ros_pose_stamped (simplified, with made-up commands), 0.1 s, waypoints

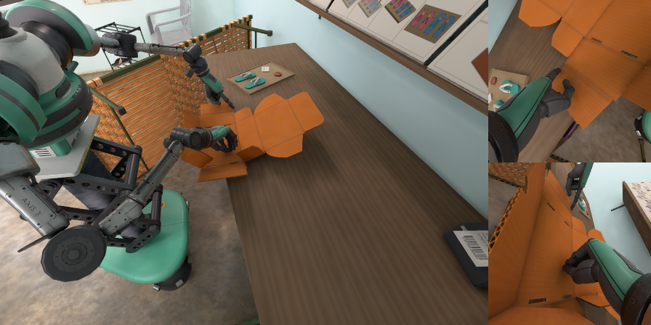R 502 -60 818, 41 -2 -91, 39 91 16, 0, tips 12 48 121, 21 47 124, 3 49 124, -12 51 122, -28 53 109. L 479 258 809, -26 9 -96, -90 33 28, 0, tips 39 -84 86, 27 -145 95, 5 -40 64, -10 -37 59, -21 -38 54. Base. Camera 476 -617 1369, 10 66 -75, 98 -20 -4
right_pose: {position: {x: 0.5018, y: -0.0598, z: 0.8185}, orientation: {x: 0.212, y: 0.954, z: 0.037, w: 0.206}}
right_gripper: {position: 0.0000}
right_thumb: {thumb_x: 0.0121, thumb_y: 0.0479, thumb_z: 0.1214}
right_index: {index_x: 0.0209, index_y: 0.0467, index_z: 0.1241}
right_middle: {middle_x: 0.0027, middle_y: 0.0492, middle_z: 0.1244}
right_ring: {ring_x: -0.0124, ring_y: 0.0510, ring_z: 0.1218}
right_little: {little_x: -0.0277, little_y: 0.0530, little_z: 0.1090}
left_pose: {position: {x: 0.4788, y: 0.2579, z: 0.8094}, orientation: {x: 0.567, y: -0.812, z: -0.115, w: 0.082}}
left_gripper: {position: 0.0000}
left_thumb: {thumb_x: 0.0392, thumb_y: -0.0837, thumb_z: 0.0855}
left_index: {index_x: 0.0269, index_y: -0.1450, index_z: 0.0951}
left_middle: {middle_x: 0.0052, middle_y: -0.0402, middle_z: 0.0641}
left_ring: {ring_x: -0.0100, ring_y: -0.0374, ring_z: 0.0589}
left_little: {little_x: -0.0213, little_y: -0.0380, little_z: 0.0544}
base: {forward: 0.0000, left: 0.0000, turn_left: 0.000}

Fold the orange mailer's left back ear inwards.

right_pose: {position: {x: 0.5026, y: -0.0606, z: 0.8065}, orientation: {x: 0.211, y: 0.956, z: 0.033, w: 0.200}}
right_thumb: {thumb_x: 0.0206, thumb_y: 0.0785, thumb_z: 0.1016}
right_index: {index_x: 0.0192, index_y: 0.0286, index_z: 0.1135}
right_middle: {middle_x: 0.0049, middle_y: 0.0395, middle_z: 0.1189}
right_ring: {ring_x: -0.0125, ring_y: 0.0513, ring_z: 0.1217}
right_little: {little_x: -0.0270, little_y: 0.0533, little_z: 0.1095}
left_pose: {position: {x: 0.4794, y: 0.2595, z: 0.8068}, orientation: {x: 0.560, y: -0.813, z: -0.129, w: 0.091}}
left_thumb: {thumb_x: 0.0397, thumb_y: -0.0837, thumb_z: 0.0859}
left_index: {index_x: 0.0230, index_y: -0.1335, index_z: 0.1074}
left_middle: {middle_x: 0.0052, middle_y: -0.0403, middle_z: 0.0641}
left_ring: {ring_x: -0.0102, ring_y: -0.0374, ring_z: 0.0590}
left_little: {little_x: -0.0206, little_y: -0.0376, little_z: 0.0549}
base: {forward: 0.0001, left: 0.0002, turn_left: 0.000}
